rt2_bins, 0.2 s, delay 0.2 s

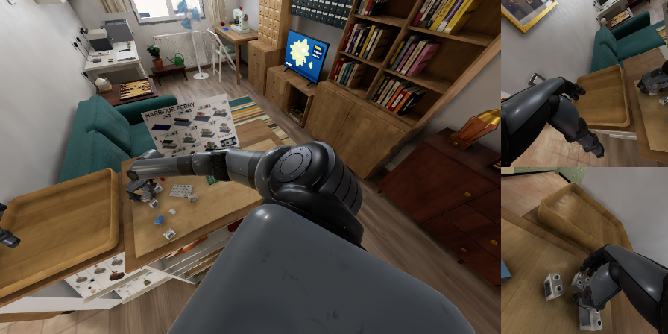R 697 -129 33, 0 1 -100, 68 73 1, 47, tips 16 15 124, 26 78 125, 6 78 124, -13 40 67. L 597 107 362, 0 0 -100, -100 0 0, 96, tips 17 13 122, 29 -106 123, 6 -107 125, -18 -107 121. Base. Head -58 51. Camera 91 -64 707, 34 -53 -78, -85 -53 0

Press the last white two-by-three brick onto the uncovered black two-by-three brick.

0 128 128 128 128 128 128 139 129 130 128 128 126 128 128 127 128 128 128 128 128 128 128 128 128 128 0 128 128 128 128 128 128 128 128 128 128 128 128 128 128 128 128 128
